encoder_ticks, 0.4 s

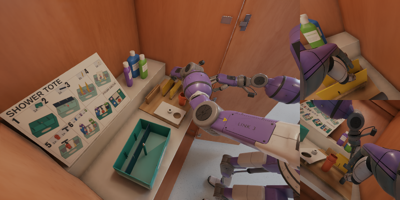R joints -24 11 19 134 57 -25 -38, 336 -253 127, 58 10 -81, 80 13 59, 14, tips 15 33 124, 21 61 125, 4 62 125, -13 61 121. L joints 72 -15 -71 56 15 -49 72, 534 -276 121, 4 -40 -92, -98 18 -12, 16, tips 15 -32 125, 21 -62 125, 4 -62 125, -12 -63 122. Torso joints 482. Base. Camera 302 405 697, 38 -55 -74, -86 -51 -7
1771,2177,2265,3572,2698,1764,1617,14,15,33,124,21,61,125,4,62,125,-13,61,121,2864,1879,1236,2686,2215,1486,2864,16,15,-32,125,21,-62,125,4,-62,125,-12,-63,122,482,0,0,2048

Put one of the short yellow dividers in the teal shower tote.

1771,2177,2265,3572,2699,1765,1617,14,15,33,124,21,61,125,4,61,125,-13,61,121,2878,1870,1144,2611,2234,1565,2934,16,15,-31,125,21,-63,125,4,-62,125,-12,-63,122,482,0,0,2048
